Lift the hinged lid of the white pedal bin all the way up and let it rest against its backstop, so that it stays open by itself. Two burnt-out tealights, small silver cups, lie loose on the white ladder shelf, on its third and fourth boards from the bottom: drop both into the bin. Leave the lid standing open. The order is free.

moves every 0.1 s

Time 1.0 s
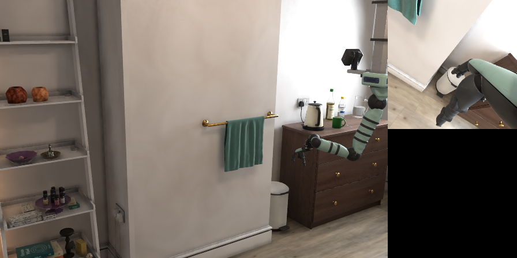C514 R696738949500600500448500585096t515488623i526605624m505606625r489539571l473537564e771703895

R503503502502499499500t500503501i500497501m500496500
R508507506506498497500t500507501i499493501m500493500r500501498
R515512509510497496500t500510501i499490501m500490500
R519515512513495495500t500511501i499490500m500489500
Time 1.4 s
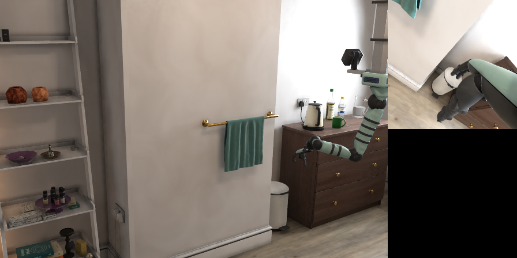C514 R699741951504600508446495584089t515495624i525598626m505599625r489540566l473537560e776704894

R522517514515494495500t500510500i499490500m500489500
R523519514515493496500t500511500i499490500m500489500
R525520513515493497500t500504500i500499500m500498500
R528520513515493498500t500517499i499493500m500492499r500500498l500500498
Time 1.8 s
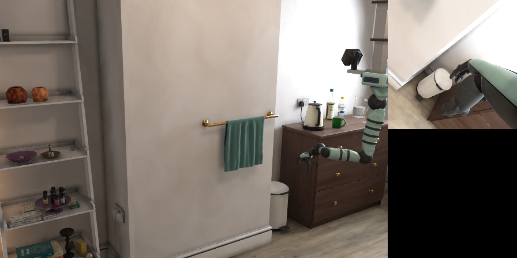C514 R708747958509596528438483576066t515506625i524587626m505587625r489540566l473537560e792707891

R530521513515492500500t500501500i500499500m500498500r500499500l500500499
R532521512514492503500t500501500i500497500m500497500r500500501
R533520509512494505500r500500501l500500501
R533519507510495507500
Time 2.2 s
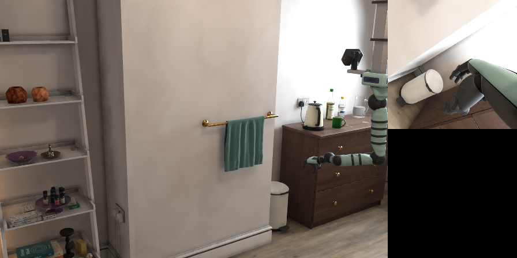C514 R723757964502586550430466563060t515510625i524585626m505584625r489540566l473537559e811707885

R533517504508497509500
R534516502506498510500
R534515500504500512500
R533513498503502514500
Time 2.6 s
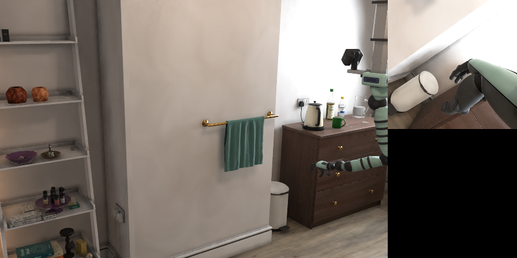C514 R737764966488581558435450557060t515510625i524585626m505584625r489540566l473537560e821704874

R533511496502504515500
R533510495501506515500
R531509494501507515500
R528508493500507515500
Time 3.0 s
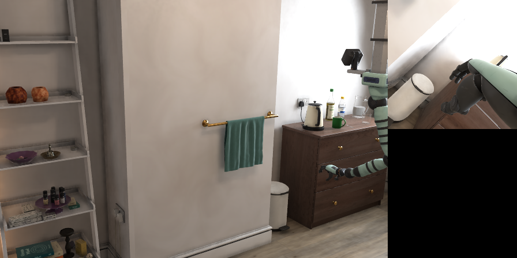C514 R751768964475575561453435560060t515510625i524585626m505584625r489540566l473537560e820701862

R523506494500507513500
R517504495500506510500
R511502498500503506500e490499492
hold
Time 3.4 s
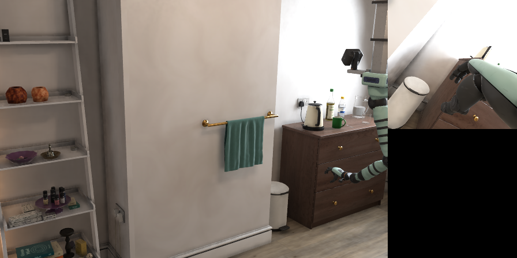C514 R759770961469571563469429563060t515510625i524585626m505584625r489540566l473537560e815700857

hold
hold
hold
hold
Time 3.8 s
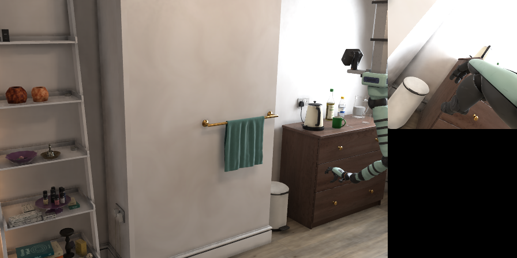C514 R759770961469571563469429564060t515510625i524585626m505584625r489540566l473537560e815700857

B501500500
R501500500500500500500 B507501500
B518503500
R498500502 B529504500
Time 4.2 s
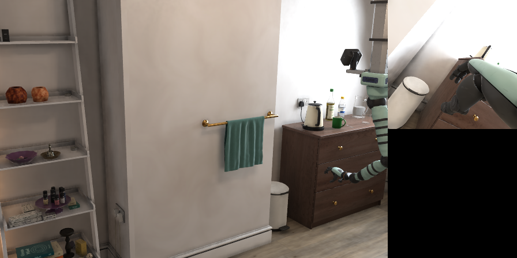C514 R758770963469571563469429564060t515510625i524585626m505584625r489540566l473537560e812700859

B540506500
B549507500
B556508500
B561509500
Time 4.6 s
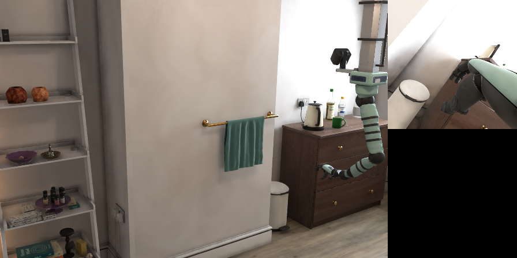C514 R744770980469571563469429564060t515510625i524585626m505584625r489540566l473537560e798700875

B563509500
B563509500
B561509500
B556508500
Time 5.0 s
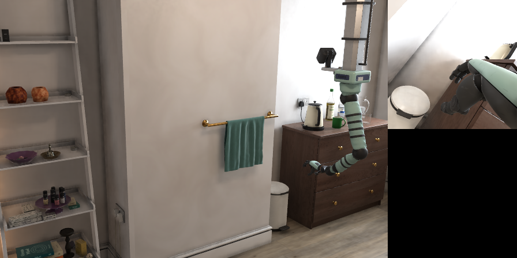C514 R725770999469571563469429563060t515510625i524585626m505584625r489540566l473537560e780700897

B550507500
B542506500
B532505500
B520503500
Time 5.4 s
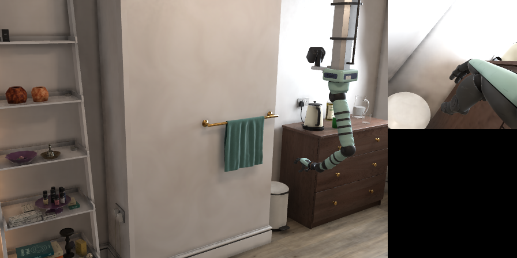C514 R713770999469571563469429563060t515510625i524585626m505584625r489540566l473537560e768700912

B509501500
hold
hold
hold
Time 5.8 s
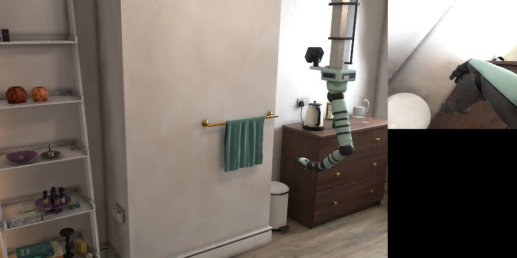C514 R712770999469571563469429564060t515510625i524585626m505584625r489540566l473537560e767700914

hold
hold
R500502500
R500507500e500507500
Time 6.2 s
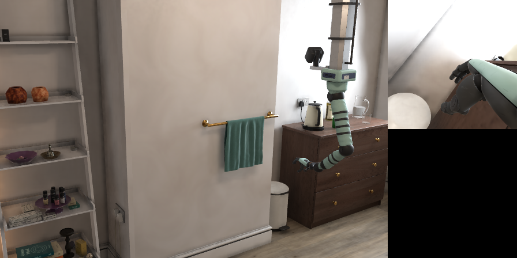C514 R712771999469571563469429564060t515510625i524585626m505584625r489540566l473537560e766700914

R500513500e501514499
R500518500e501519499
R500522500e500521501
R500526500e498522503
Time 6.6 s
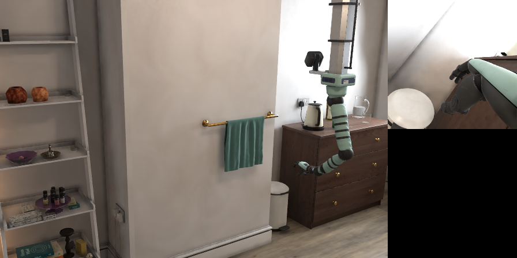C514 R712778999469571563469429564060t515510625i524585626m505584625r489540566l473537560e766708914

R500524500e499521502
R500521500e500520500
R500520500e500520500
R500520500e500520500
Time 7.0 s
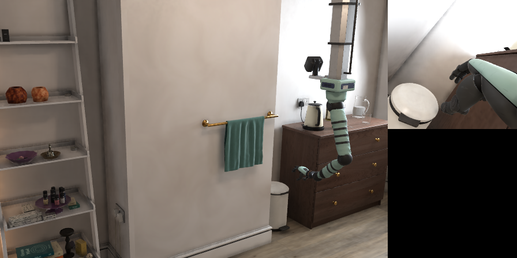C514 R712790999469571563469429563060t515510625i524585626m505584625r489540566l473537560e766718915

R500519500e500520499
R500519500e500520499
R500520499e500520500
R500521500e500520500
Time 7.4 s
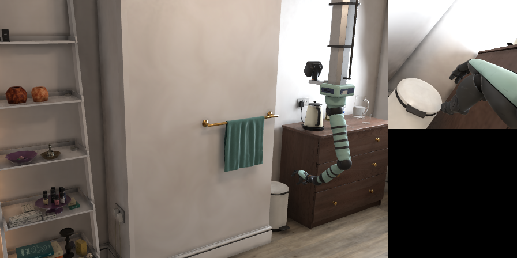C514 R712799999469571563469429563060t515510625i524585626m505584625r489540566l473537560e766726915

R500520500e500520500
R500519500e501520499
R500520500e501520500
R500520500e500520500
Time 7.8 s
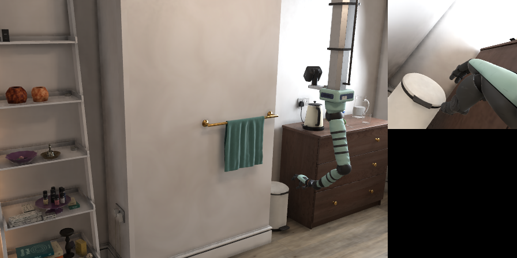C514 R712808999469571563469429564060t515510625i524585626m505584625r489540566l473537560e766736915

R500519500e500520499
R500518500e500520498
R500516500e501519497
R500510500e502513497
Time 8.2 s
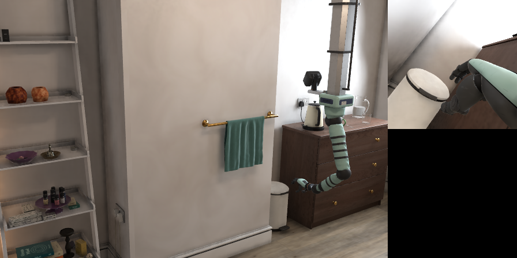C514 R712815999469571563469429564060t515510625i524585626m505584625r489540566l473537560e766744914

hold
hold
R500501500
hold
hold
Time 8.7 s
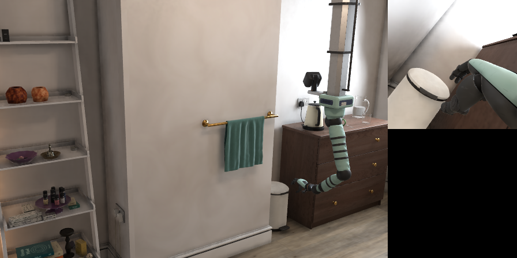C514 R712815999469571563469429564060t515510625i524585626m505584625r489540566l473537560e767746914

R493510507500499500500
R485520514500498500500
R479526521500497500500
R477529523500497500500
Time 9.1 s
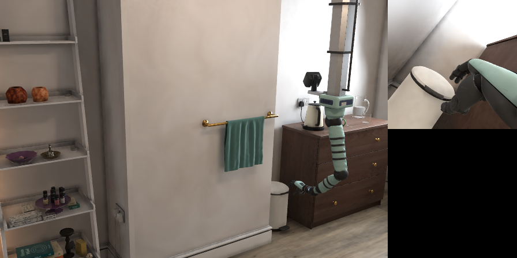C514 R706823999467571563467429562060t515510625i524585626m505584625r489540566l473537560e763749924

R478526521500497500500
R480521521
R484513521499499499500
R486504520
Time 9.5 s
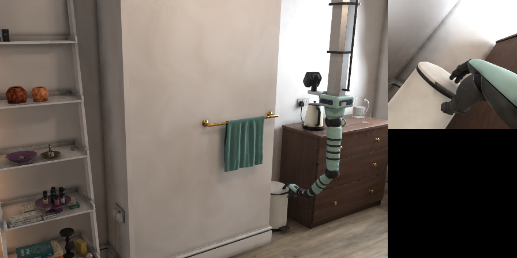C514 R698832999465570562465429561060t515510625i524585626m505584625r489540566l473537560e754752941

R490494515i500499500
R494485510t500501500m500499500
R498477505t500503500
R499469503499499500500t500509500i500498500m500496500r500500498l500500499
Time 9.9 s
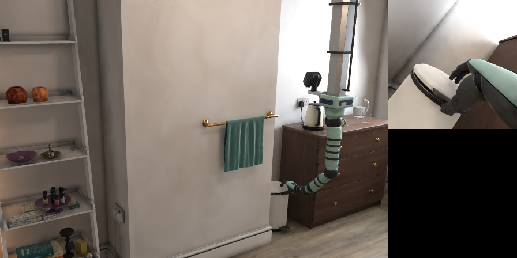C514 R694826999465571561465430562061t515508625i524584626m505584625r489540566l473537560e755752941

R497462505499499499500t501518498i500493499m500493499r500500497l500500497
R495458508499500499500t501521497i499492499m500491498r500500497
R492455512499500500500t501517497i500493499r500500497l500500497
R491453516499500499500t499492501i500502500m500503501r500500503l500500502
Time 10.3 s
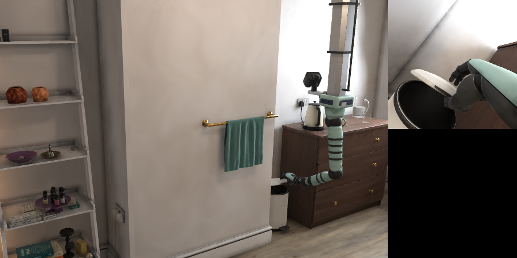C514 R692808999466573559463432563035t516526623i523576625m505575623r489540563l473537556e759751933

R489453519498500499500t499485502m500505502l500500503
R487455522498500499500i500502501m500502502
R485458525t500493500m500500501
R483461528499500499500t501500500m500498500
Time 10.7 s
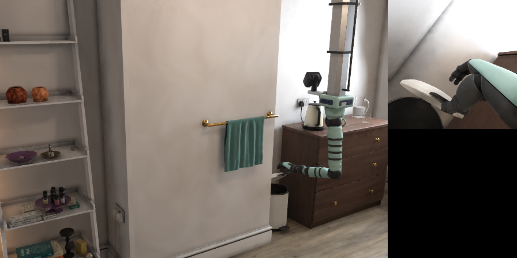C514 R687789999467575557462434565054t515509625i523579626m505578626r489540566l473537559e758752936

R481464531498500499500t501506500i500499500
R480467534498500499500t501516499i500496499m500495498r500500498l500501498
R478471536498500499500t501526496i499490498m500491497r500500497l500500497
R477474538t502534492i499485497m500486496r500500497
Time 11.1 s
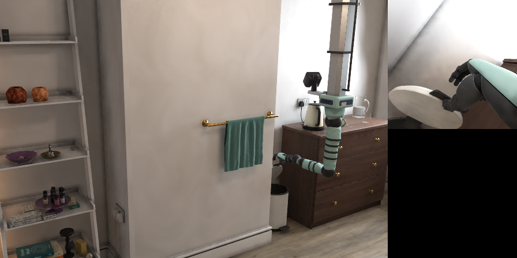C514 R678774999468577555461437567038t515521624i523574625m505573624r489540565l473538558e750753950

R476478540499500499500t500496501i500503501m500503502r500500501l500500502
R476482540498500499500t499484503m500508503
R478487537t499476504
R481492532499500499500t499485501m500503500r500500501
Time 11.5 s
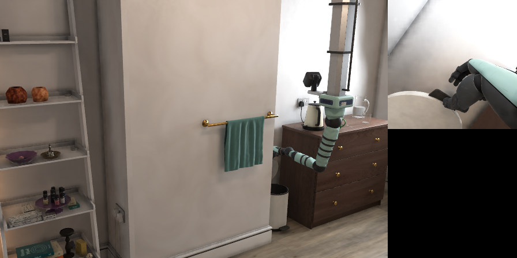C514 R667766999469579553460438568044t515517625i523576626m505576626r489540565l473538559e739749967

R485496526499500499500t500491500
R486497523t500496500
R489498519499500500500t500500499
R491499515t500503499
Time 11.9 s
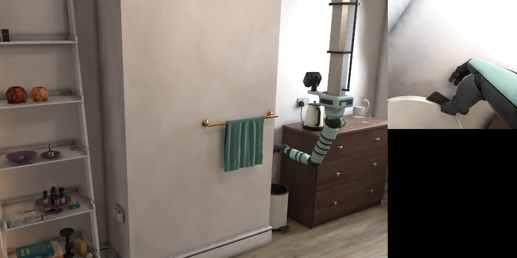C514 R662765999470580552460440569053t515509625i523576626m505576625r489540566l473538560e733745978

R493500512t500507500
R493500511t500507500
R496499507
hold
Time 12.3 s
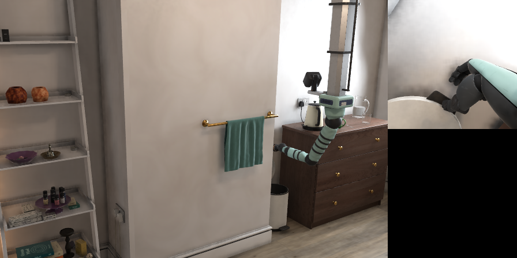C514 R658765999470580552460440569046t515515624i523576626m505576625r489540566l473538560e730742983

Rt500502500
Rt500503500
R500500499t500501500i500501500m500501500
R506499490499500499500
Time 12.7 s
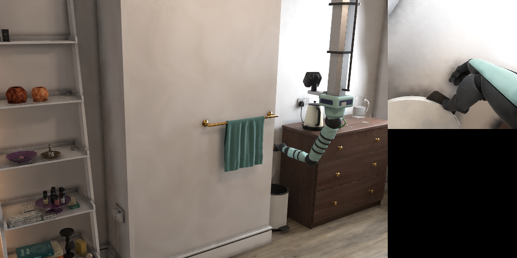C514 R659765999470580552460440569045t515517624i523577626m505576625r489540566l473538560e730743983

R513499479498499498500t500499500i500502500m500502500
R520500467496500497500t500498500m500502500
R525501460495500497500
R526503458494500497500t500497500i500502500m500502500
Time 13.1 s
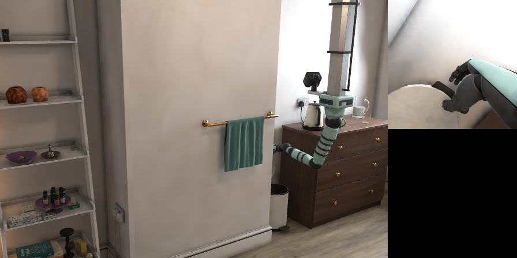C514 R667764999473584547457445572048t515515624i523578626m505579625r489540566l473538560e737748971

R527507458494501497500
R527510459494501497500
R527514459494500497500
R527518461494500497500
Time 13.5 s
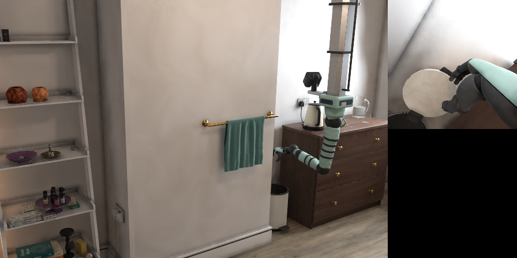C514 R679769999477589540456454577052t515513624i523580626m505580625r489540566l473538560e746752956

R526520461494501496500
R525521462494501496500
R526522462495501497500
R527522463495501497500
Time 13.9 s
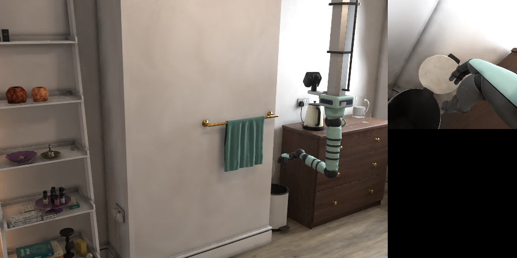C514 R691778999482593533455462581052t515513624i523580626m505580625r489540566l473538560e755752939

R527522462494501497500
R526522463494502497500
R525522463494502497500
R525522463494501497500
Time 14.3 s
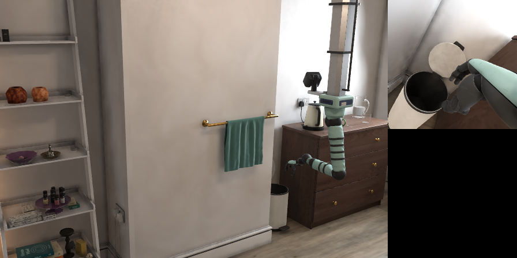C514 R703788999487596525455472585052t515513624i523580626m505580625r489540566l473538560e763749924

R526522463494502497500
R527522462495502497500
R526522462495502497500
R526522463494503497500
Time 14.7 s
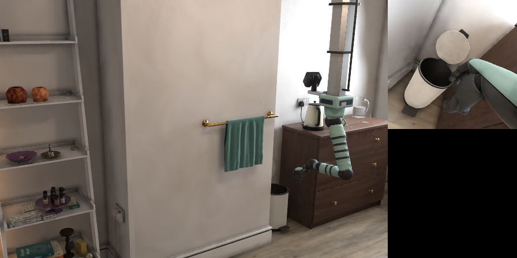C514 R715798999492598517457481588052t515513624i523580626m505580625r489540566l473538560e769743908

R525521465494503497500
R521517471495503498500
R515513478496503499500
R508507489
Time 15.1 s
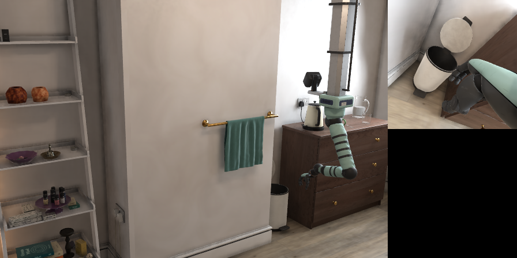C514 R724805999495599510461489591052t515513624i523580626m505580625r489540566l473538560e770737898

hold
hold
hold
hold
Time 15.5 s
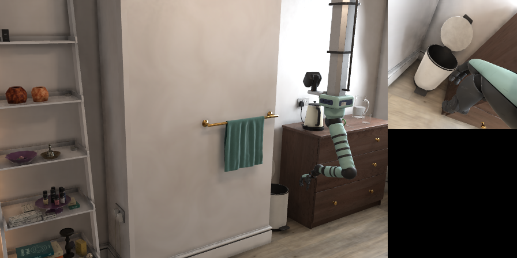C514 R725806999495599510461489591052t515513624i523580626m505580625r489540566l473538560e768737896

hold
B500501500
B499505500
R499500499 B499511500
B499517500
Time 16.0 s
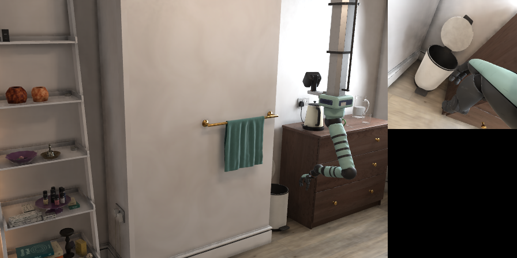C514 R723806999495599510461489591052t515513624i523580626m505580625r489540566l473538560e767737895

B499522500
B499527500
B499532500
B499537500
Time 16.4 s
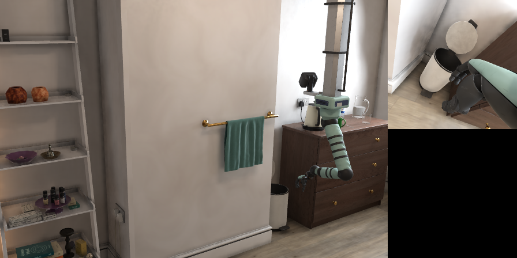C514 R713806992495599510461489591052t515513624i523580626m505580625r489540566l473538560e758737889

B498542500
B498546500
R500500499 B498551500
B498555500
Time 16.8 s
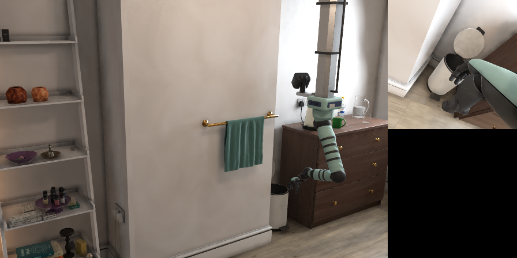C514 R697806981495599510461489591052t515513624i523580626m505580625r489540566l473538560e741736877

B497558500
B497561500
B497564500
B497566500
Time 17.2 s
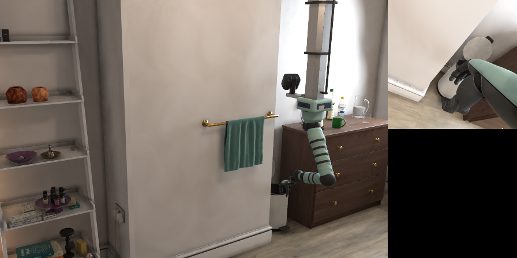C514 R674806965495599510461489591052t515513624i523580626m505580625r489540566l473538560e718736862

B497568500
B497570501
B497571501
B497572500
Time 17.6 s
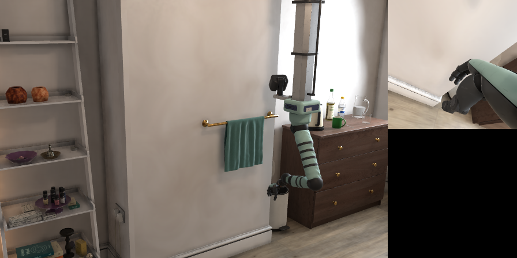C514 R651806950495599510461489591052t515513624i523580626m505580625r489540566l473538560e692736845

B497573500
B497573500
B497572500
B497570500
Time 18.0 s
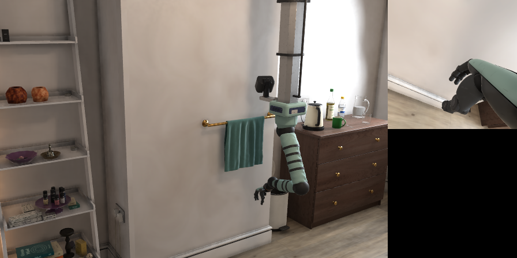C514 R621806930495599510461489591052t515513624i523580626m505580625r489540566l473538560e665736827

B497569500
B497568500
B498566500
B498563500
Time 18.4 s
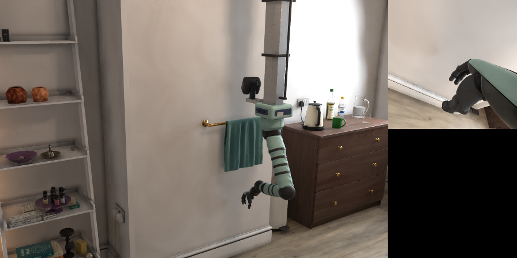C514 R596806913495599510461489591052t515513624i523580626m505580625r489540566l473538560e640736810

B497560500
B497556500
B498553500
B498549500
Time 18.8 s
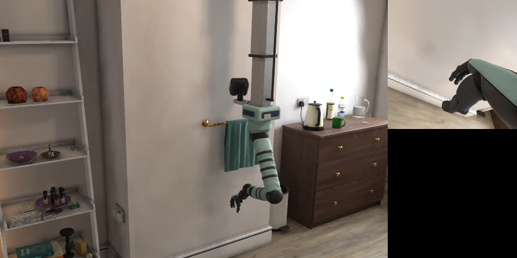C514 R575806899495599510461489591052t515513624i523580626m505580625r489540566l473538560e619736796

B498545500
B498540500
B499535500
B499530500
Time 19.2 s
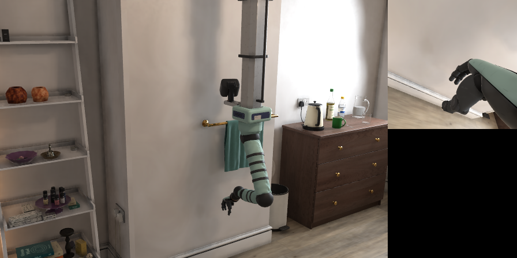C514 R559806889495599510461489591052t515513624i523580626m505580625r489540566l473538560e604736786

B499525500
B499520500
B499515500
B500509500
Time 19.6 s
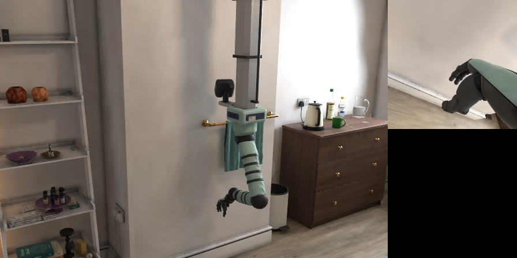C514 R552806883495599510461489591052t515513624i523580626m505580625r489540566l473538560e596736781

B500504500
B500503500
B500507500
B499514500
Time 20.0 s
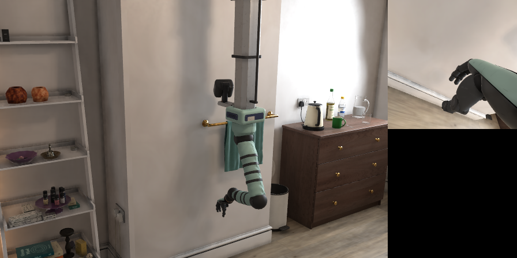C514 R551806883496599510461489591052t515513624i523580626m505580625r489540566l473538560e594736779

B499520500
B499525501
B499530501
B498535500
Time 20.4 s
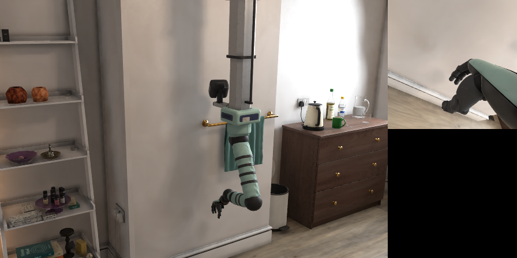C514 R543806878495599510461489591052t515513624i523580626m505580625r489540566l473538560e586736773

B498540500
B498545500
B498549500
B498553500
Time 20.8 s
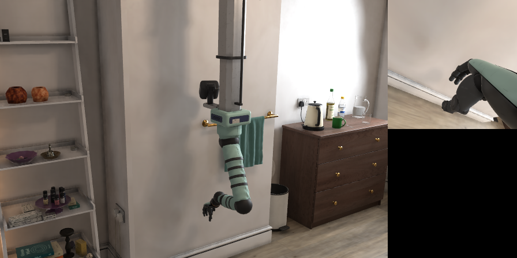C514 R525806866495599510461489591052t515513624i523580626m505580625r489540566l473538560e569736762

B498557500
B497560501
B497562501
B497565500
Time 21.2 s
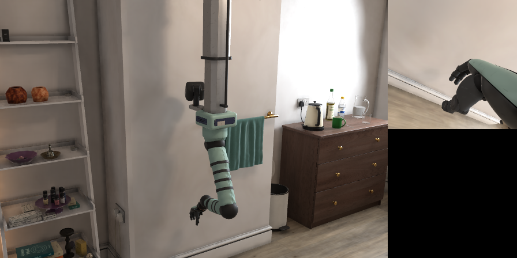C514 R506806853495599510460489591052t515513624i523580626m505580625r489540566l473538560e548736748

B497568500
B497570500
B497571501
B497571501
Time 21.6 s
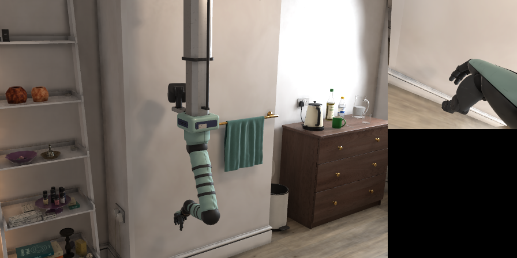C514 R477806833495599510460489591052t515513624i523580626m505580625r489540566l473538560e522736730

B497572500
B497572500
B497572500
B497572501
